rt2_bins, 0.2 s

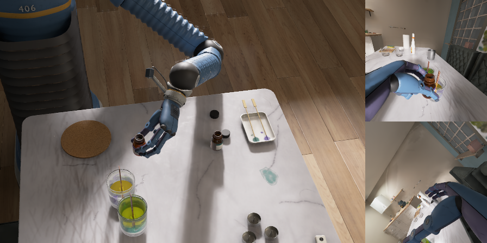R 766 -92 356, 38 92 9, 92 -39 1, 116, tips 15 -27 139, 23 111 142, 6 111 142, -11 111 137. L 767 308 145, 19 -76 -62, -98 -14 -14, 38, tips 15 -19 146, 24 -71 142, 6 -72 143, -9 -36 58. Camera 1699 231 1243, -66 14 -73, 19 98 2

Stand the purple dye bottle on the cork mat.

0 128 128 128 128 128 128 0 128 128 128 128 128 128 128 128 128 128 128 128 103 106 117 129 126 110 205 128 128 128 128 128 128 128 128 128 128 128 128
